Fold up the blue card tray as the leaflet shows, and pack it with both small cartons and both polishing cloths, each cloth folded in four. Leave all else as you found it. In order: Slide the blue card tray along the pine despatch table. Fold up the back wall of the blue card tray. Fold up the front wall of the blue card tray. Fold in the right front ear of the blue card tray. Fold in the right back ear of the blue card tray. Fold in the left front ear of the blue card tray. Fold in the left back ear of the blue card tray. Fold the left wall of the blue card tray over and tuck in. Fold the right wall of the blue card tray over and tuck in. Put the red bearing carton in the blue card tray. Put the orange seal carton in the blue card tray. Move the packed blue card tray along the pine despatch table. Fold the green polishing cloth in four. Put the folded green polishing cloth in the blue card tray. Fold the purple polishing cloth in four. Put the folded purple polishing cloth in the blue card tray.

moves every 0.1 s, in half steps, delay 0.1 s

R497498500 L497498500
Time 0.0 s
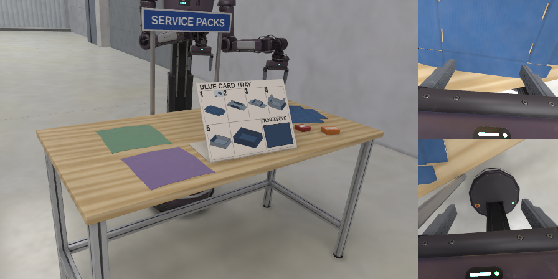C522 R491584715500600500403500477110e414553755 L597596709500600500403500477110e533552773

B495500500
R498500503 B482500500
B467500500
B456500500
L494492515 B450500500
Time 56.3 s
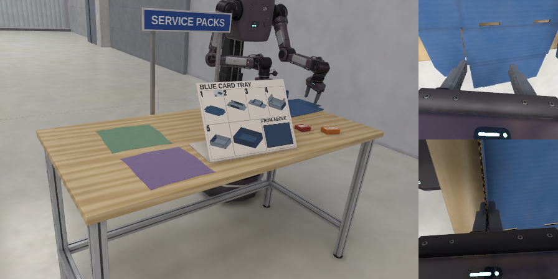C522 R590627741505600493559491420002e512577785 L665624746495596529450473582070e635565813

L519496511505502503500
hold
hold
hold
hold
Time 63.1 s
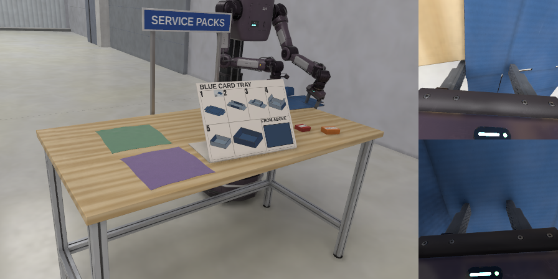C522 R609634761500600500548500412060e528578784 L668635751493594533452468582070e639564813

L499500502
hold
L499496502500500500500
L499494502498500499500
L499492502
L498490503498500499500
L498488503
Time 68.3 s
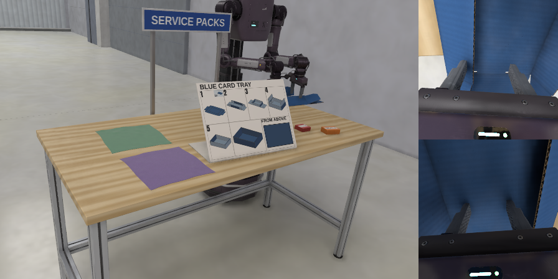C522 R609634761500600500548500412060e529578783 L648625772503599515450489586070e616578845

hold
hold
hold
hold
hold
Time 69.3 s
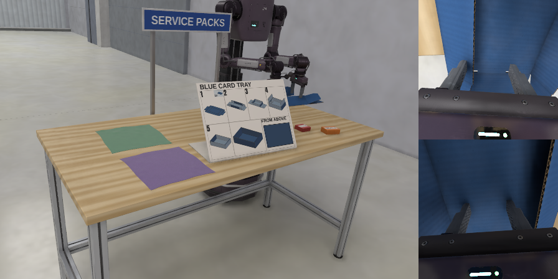C522 R609634761500600500548500412060e529578783 L649623771503599515451489586070e616578844

L512484479497500498500
L515488476495500497500
L517490473493502495500
L518496471493502495500
L518500471492500497500
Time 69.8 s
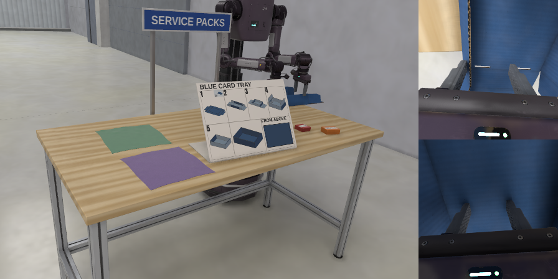C522 R609634761500600500548500412060e529578783 L652620764507599510451494587070e618577841

L517504473492500497500
L517508473
L516510474
L513510478
L510510483
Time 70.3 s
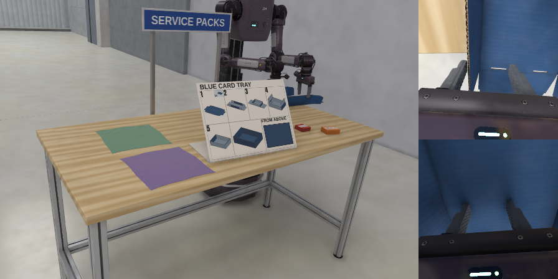C522 R609634761500600500548500412060e529578783 L657622757508599506451498587070e624576836

L504506491
L501502498
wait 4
L501502498
L502502497
hold
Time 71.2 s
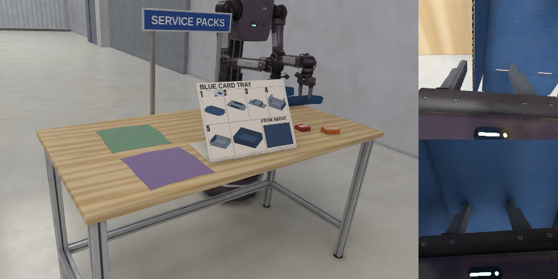C522 R609634761500600500548500412060e529578783 L658622755509599506452499587070e625576835

hold
L500502500
hold
L504492498499500502490
L509476494497500505500
L515464493497500505470
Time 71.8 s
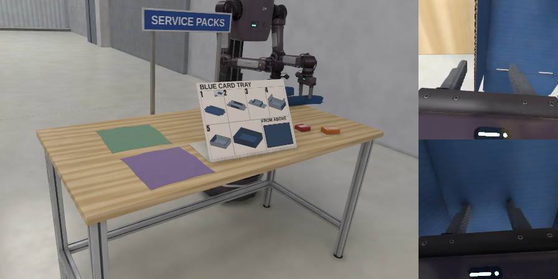C522 R609634761500600500548500412060e529578783 L659620754507600505452499587066e624576833

L521462495
L528470498500500500469
L538484498
L543494499500500500474
L544496500
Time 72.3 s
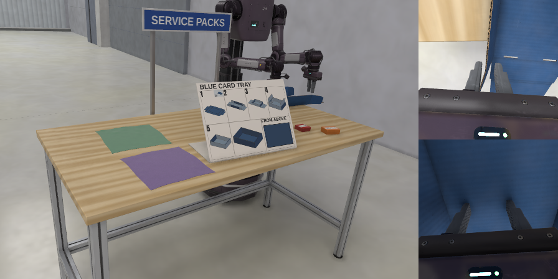C522 R609634761500600500548500412060e529578783 L667613754506600504452499588006e626574829

L541498497
L536502494
L534502490
L534502490
L533504489
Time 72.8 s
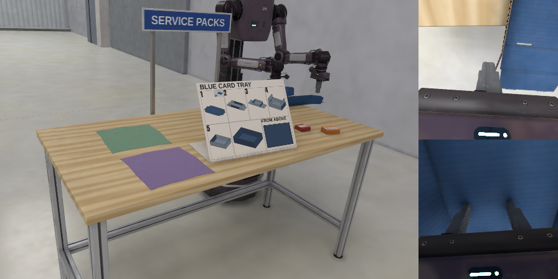C522 R609634761500600500548500412060e529578783 L676613752506600504452499588000e630572826

L533504489
L529508494
L520518497
L513526499
L511528498
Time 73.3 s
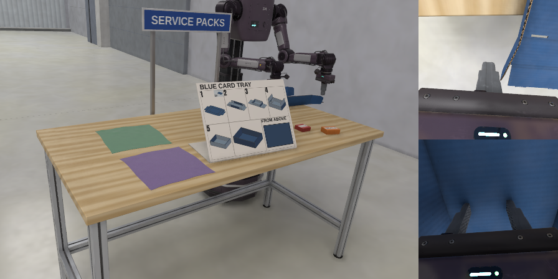C522 R609634761500600500548500412060e529578783 L684617750506600504452499588000e636570823

L508532499
L502538501
L498540506
L497542508
L497532505
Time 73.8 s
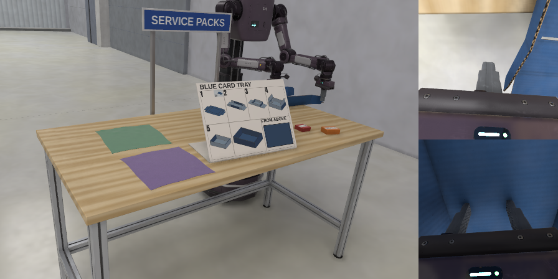C522 R609634761500600500548500412060e529578783 L685626751506600504452499587000e639570825

hold
hold
hold
hold
L502500514
L504502530
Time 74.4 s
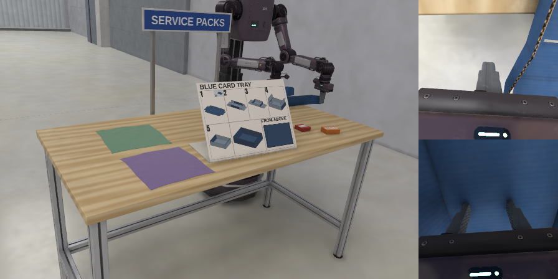C522 R609634761500600500548500412060e529578783 L684629751506600504452499587000e640570826

L501502540
L496500544
L488500545
L480502545
L475502546
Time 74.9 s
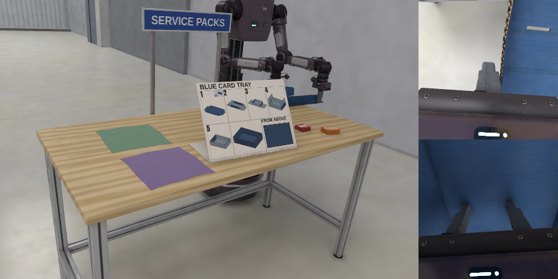C522 R609634761500600500548500412060e529578783 L683629763506600504452500588000e633575836

L469502544
L462500537
L456500530
L455502522
L455502512
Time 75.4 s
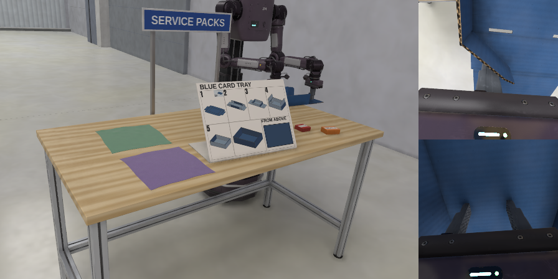C522 R609634761500600500548500412060e529578783 L674629773506600504451500587000e624578844

L456502500
L456502493
L459500488
L466500483
L469502478
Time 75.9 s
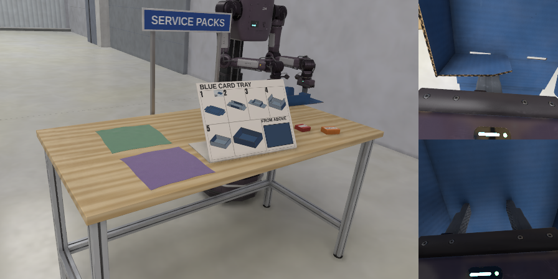C522 R609634761500600500548500412060e529578783 L661629773506600504452499588000e619578849

L473502473
L476500468
L478500462
L483500458
L490500456
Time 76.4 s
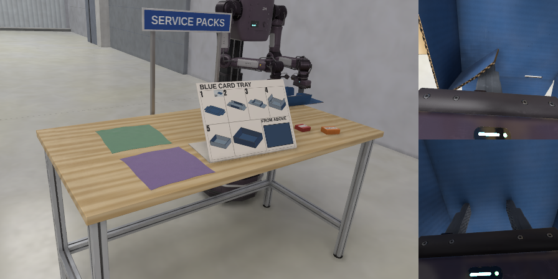C522 R609634761500600500548500412060e529578783 L654629765506600504452499588000e621578845

L495500462
L500500473
L502500480
L503500485
L501500491
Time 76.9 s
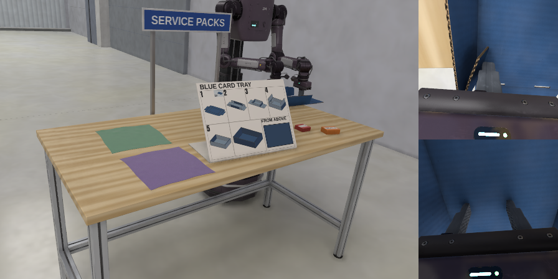C522 R609634761500600500548500412060e529578783 L652629756506600504452499588000e624577838

hold
hold
hold
L501500523
L502500546
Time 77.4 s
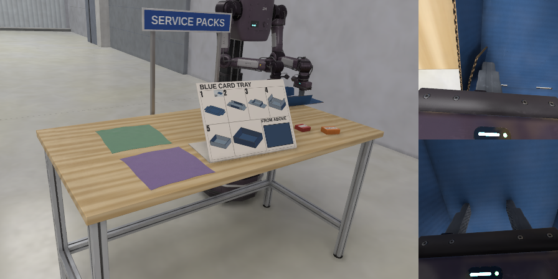C522 R609634761500600500548500412060e529578783 L652629756506600504452499588000e625576837

L510502559
L523502558
L531502549
L538502539
L546500528
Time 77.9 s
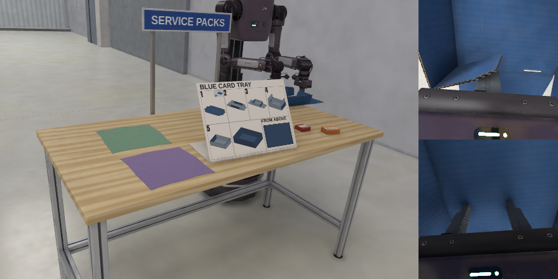C522 R609634761500600500548500412060e529578783 L658629771506600504452500588000e620578848

L552500520
L552502510
L547502506
L529498528
L509498556
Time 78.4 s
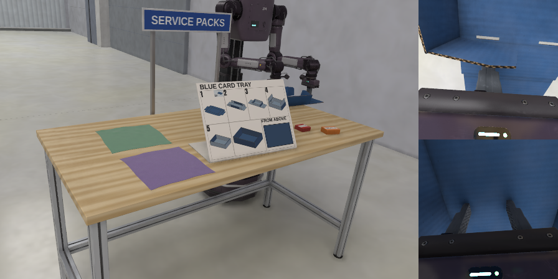C522 R609634761500600500548500412060e529578783 L671629775506600504452499588000e622578847

L501498567
L502498563
L502500538
hold
hold
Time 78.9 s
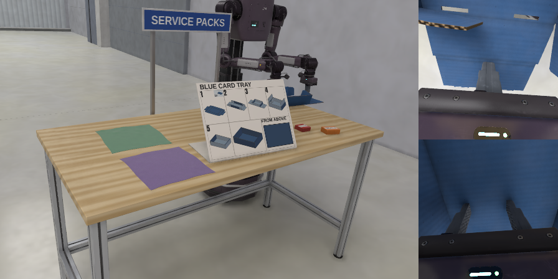C522 R609634761500600500548500412060e529578783 L672629790506600504452500588000e614578854

hold
hold
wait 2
Le500500510
Le502500518
Le503498520
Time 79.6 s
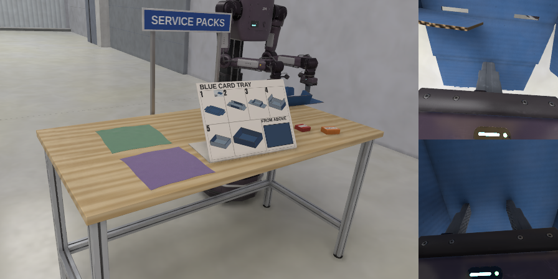C522 R609634761500600500548500412060e529578783 L672629789506600504452499588000e614578856

Le506498516
Le506498516
Le508500516
L499500512
L498500538
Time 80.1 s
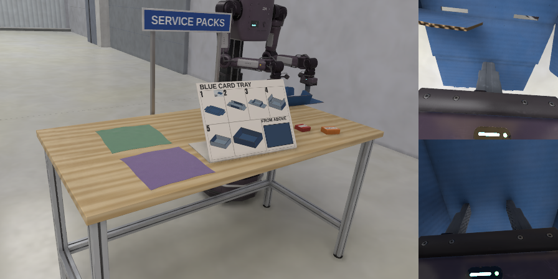C522 R609634761500600500548500412060e529578783 L672629790506600504452499588000e616578860

L497502559
L497500567
L497500567
L498502565
L492502566
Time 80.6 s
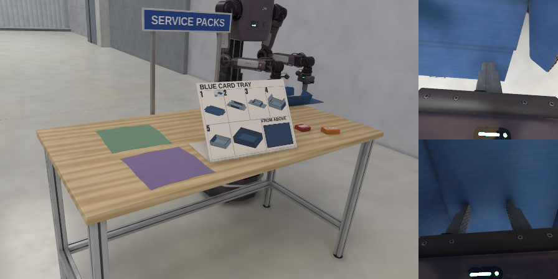C522 R609634761500600500548500412060e529578783 L671629807506600504452500588000e604575869

L477500567e447476536
L465500566e441470542
L462502567e438466535
L459502554e445464532
L458502529e465466539
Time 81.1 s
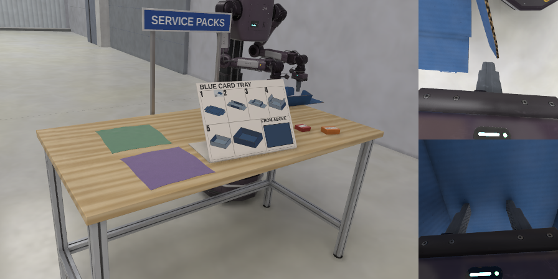C522 R609634761500600500548500412060e529578783 L664629824506600504452500588000e590568877

L453504511
L451504507
L455502498
L461502479
L463502466
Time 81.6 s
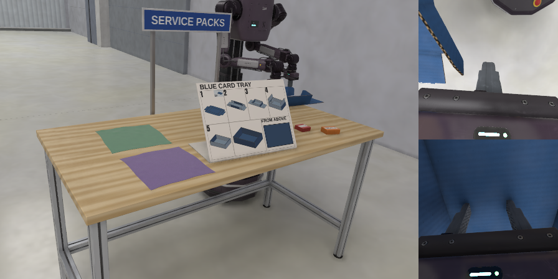C522 R609634761500600500548500412060e529578784 L651629829506600504452500587000e587559890

L463500462
L470500469
L484500484
L496502495
hold
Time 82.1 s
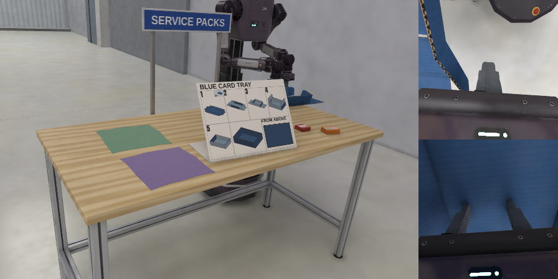C522 R609634761500600500548500412060e529578784 L642629821506600504452499588000e599559898

hold
L501500498
L502500497
L515500496
L530500492
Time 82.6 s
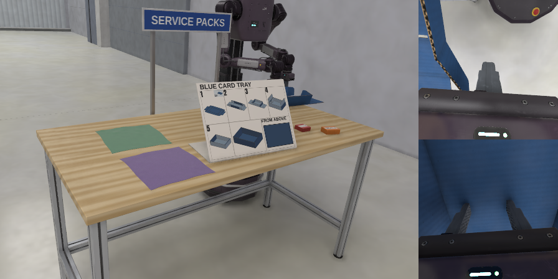C522 R609634761500600500548500412060e529578784 L643629821506600504452499588000e599559898

L539500483
L542500476
L539500469
L537500462
L531500456
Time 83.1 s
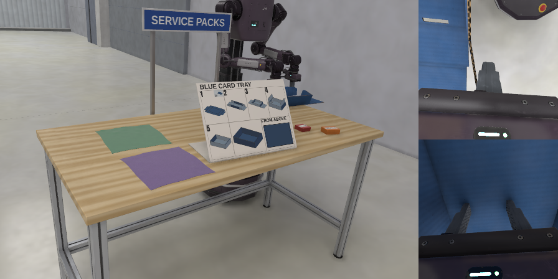C522 R609634761500600500548500412060e529578783 L654629814506600504452499588000e598568884

L528502451
L522502445
L513500440
L503500443
L494500449
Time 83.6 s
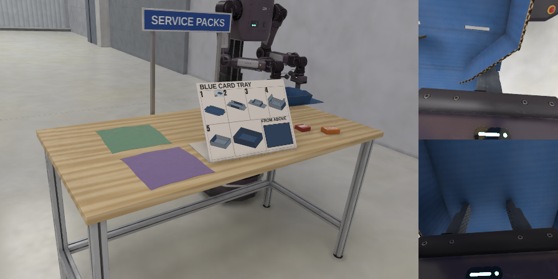C522 R609634761500600500548500412060e529578783 L659629801506600504452499588000e607573875

L482500453
L474500457
L470500466
L468500472
L465500480
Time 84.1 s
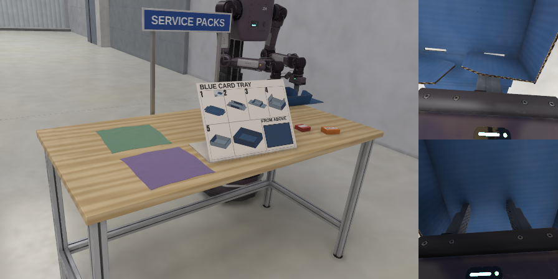C522 R609634761500600500548500412060e529578783 L653629790506600504452499587000e614576870

L462500485
L458500490
L456502496
L455502505
L455500512
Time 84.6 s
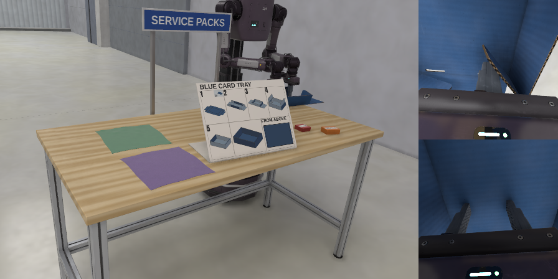C522 R609634761500600500548500412060e529578784 L641629787506600504452500588000e616575872

L465500514
L476500513
L483502510
L487502508
hold
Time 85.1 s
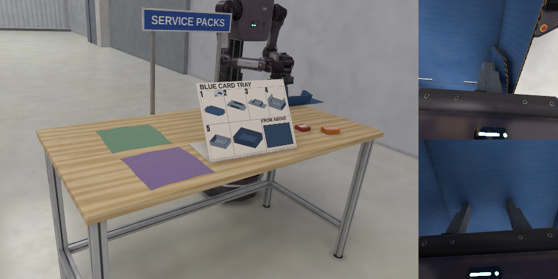C522 R609634761500600500548500412060e529578784 L633629791506600504452500587000e618573878

hold
hold
L518502488
L539502476
L553500477
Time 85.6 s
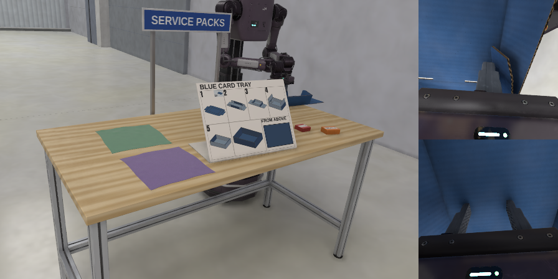C522 R609634761500600500548500412060e529578784 L636629790506600504452500588000e618574877

L559500486
L560500498
L556500511
L551500522
L544498531
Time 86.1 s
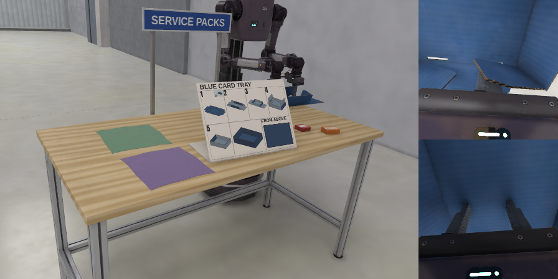C522 R609634761500600500548500412060e529578784 L652629790506600504452499588000e613576870

L534488534
L524482529
L513486516
L504496505
hold
